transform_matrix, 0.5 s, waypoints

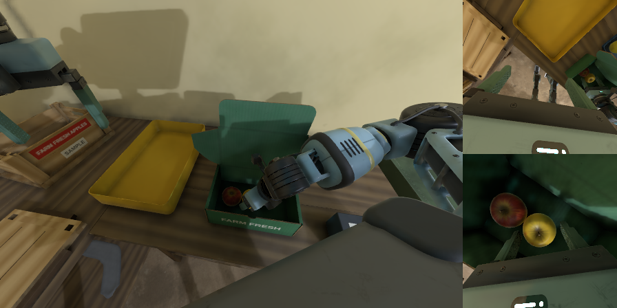R 398 -179 44, 33 9 -94, 28 -96 0, 79. L 501 172 342, 0 0 -100, 0 -100 0, 110. Base. Head -20 46. Camera 193 -28 502, 65 -24 -72, -34 -94 0
right matrix: 0.903 0.276 0.328 0.398 0.261 -0.961 0.090 -0.179 0.340 0.004 -0.940 0.044; gripper: 0.079
left matrix: 1.000 0.000 0.001 0.501 0.000 -1.000 -0.001 0.172 0.001 0.001 -1.000 0.342; gripper: 0.110
base: 0.000 0.000 0.000
head: -0.352 0.799

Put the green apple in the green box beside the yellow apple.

right matrix: 0.904 0.281 0.323 0.398 0.261 -0.960 0.102 -0.177 0.338 -0.008 -0.941 0.094
